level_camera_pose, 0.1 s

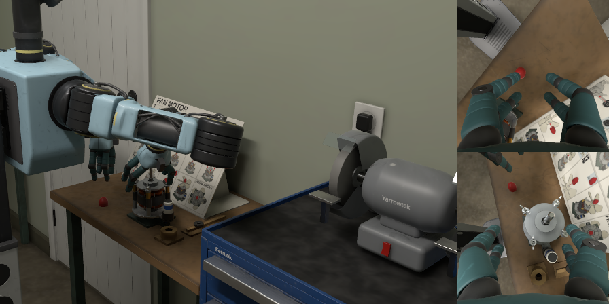R -200 570 1427, -25 87 43, 87 0 50, 101, tips 19 -58 131, 19 59 131, -19 59 132, -19 -59 132. L -353 614 1578, 0 100 0, 3 0 100, 38, tips 19 27 131, 19 -27 132, -19 -27 132, -19 27 131. Base. Camera 705, 1 32 95, 100 -3 0
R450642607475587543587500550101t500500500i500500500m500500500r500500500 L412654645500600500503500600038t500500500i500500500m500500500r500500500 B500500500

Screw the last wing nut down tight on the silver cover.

R450637607473587541584500554083t500511500i500489500m500489500r500511500 Lt500499500
